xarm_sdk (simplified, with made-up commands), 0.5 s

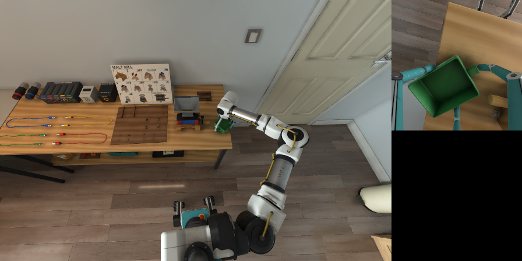R 668 -274 31, 0 0 -100, 36 93 0, 112, tips 0 -63 199, 53 30 199, -54 32 199. Base. Camera 151 -16 980, 47 -6 -88, -13 -99 0
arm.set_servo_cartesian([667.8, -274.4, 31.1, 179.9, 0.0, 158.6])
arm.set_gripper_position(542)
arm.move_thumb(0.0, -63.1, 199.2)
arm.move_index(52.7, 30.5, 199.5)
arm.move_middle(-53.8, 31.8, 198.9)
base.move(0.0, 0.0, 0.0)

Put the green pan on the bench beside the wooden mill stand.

arm.set_servo_cartesian([667.9, -275.1, 51.2, 179.9, 0.0, 158.6])
arm.set_gripper_position(458)
arm.move_thumb(0.0, -43.7, 199.2)
arm.move_index(30.1, 16.9, 198.5)
arm.move_middle(-29.6, 16.8, 197.9)
base.move(0.0, 0.1, 0.0)
